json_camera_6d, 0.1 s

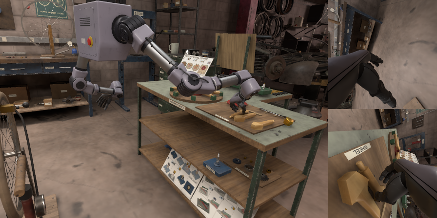R 438 8 1193, 45 67 59, -58 -29 76, 34, tips 15 22 124, 23 71 125, 5 71 125, -11 40 66, -27 38 60. L -487 -11 1671, -44 90 -4, 48 19 -86, 96, tips 15 12 123, 26 -105 124, 5 -106 125, -16 -106 122, -40 -102 103. Base. Camera 1232, 4 -94 -33
{"right": {"position": [0.438, 0.008, 1.193], "rotation": [-0.684, 0.683, -0.257, -0.577, -0.292, 0.763], "gripper": 0.034, "thumb": [0.015, 0.022, 0.124], "index": [0.023, 0.071, 0.125], "middle": [0.005, 0.071, 0.125], "ring": [-0.011, 0.040, 0.066], "little": [-0.027, 0.038, 0.060]}, "left": {"position": [-0.487, -0.011, 1.671], "rotation": [0.763, 0.394, 0.512, 0.476, 0.193, -0.858], "gripper": 0.096, "thumb": [0.015, 0.012, 0.123], "index": [0.026, -0.105, 0.124], "middle": [0.005, -0.106, 0.125], "ring": [-0.016, -0.106, 0.122], "little": [-0.040, -0.102, 0.103]}, "base": [0.000, 0.000, 0.000]}

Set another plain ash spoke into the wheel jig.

{"right": {"position": [0.438, 0.022, 1.197], "rotation": [-0.672, 0.688, -0.273, -0.598, -0.288, 0.748], "gripper": 0.034, "thumb": [0.015, 0.022, 0.125], "index": [0.023, 0.072, 0.125], "middle": [0.005, 0.072, 0.125], "ring": [-0.011, 0.040, 0.066], "little": [-0.027, 0.038, 0.059]}, "left": {"position": [-0.487, -0.011, 1.671], "rotation": [0.763, 0.395, 0.512, 0.476, 0.193, -0.858], "gripper": 0.096, "thumb": [0.015, 0.012, 0.123], "index": [0.026, -0.105, 0.124], "middle": [0.005, -0.106, 0.125], "ring": [-0.016, -0.106, 0.122], "little": [-0.040, -0.102, 0.103]}, "base": [0.000, 0.000, 0.000]}
